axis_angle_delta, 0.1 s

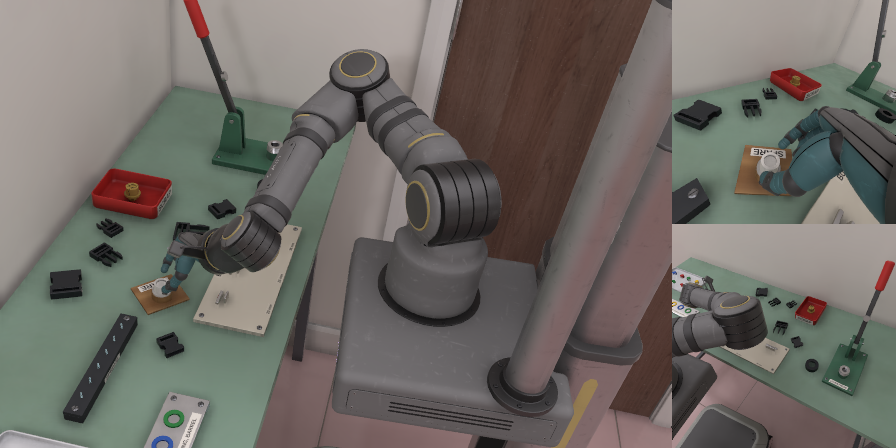R 451 -16 44, 50 17 -85, 31 -95 0, 21, tips 13 16 104, 13 63 105, 5 37 61. Base. Camera 198 792 827, 1 -79 -61, -99 -10 12

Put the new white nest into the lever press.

position: 0.4 0.2 -1.2; gripper: 1.4; thumb: 0.0 0.7 -0.1; index: 0.0 -0.7 -0.1; middle: 0.0 0.0 -0.1
base: 0.0 0.0 0.0
